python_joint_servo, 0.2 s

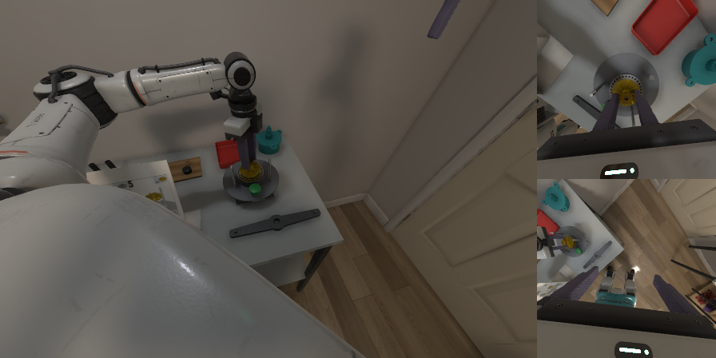R joints 147 -3 -124 46 153 -110 42, 439 -31 1335, 0 0 -100, 0 -100 0, 128. L joints 87 64 -84 102 89 -93 141, 451 342 975, 0 0 -100, 97 22 0, 37. Torso joints 397. Base. Head 35 48. Camera 135 45 1365, 55 38 -74, 57 -82 0
right.servo_j([2.566, -0.052, -2.166, 0.797, 2.670, -1.919, 0.732])
right.gripper.move(0.128)
left.servo_j([1.512, 1.121, -1.459, 1.788, 1.557, -1.631, 2.461])
left.gripper.move(0.037)
torso.move(0.397)
base.move(0.000, 0.000, 0.000)
head.move(0.610, 0.838)

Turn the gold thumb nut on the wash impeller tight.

left.servo_j([1.503, 1.119, -1.448, 1.788, 1.554, -1.636, 2.678])
left.gripper.move(0.014)
head.move(0.609, 0.837)
